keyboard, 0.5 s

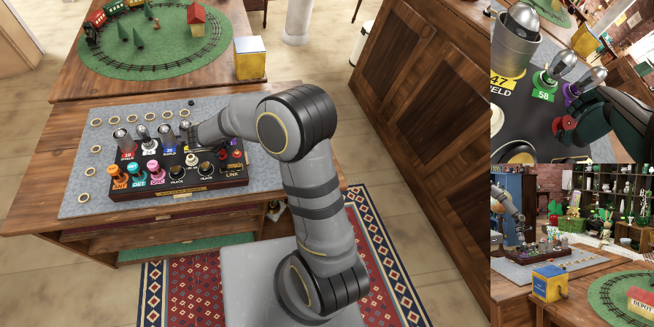R -79 638 480, -1 100 0, 40 0 92, 32, tips 12 16 105, 17 61 106, 3 62 105. Base. Head -9 56. Camera 725, 0 83 56, 100 0 0

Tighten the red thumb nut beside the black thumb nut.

> r1 q41
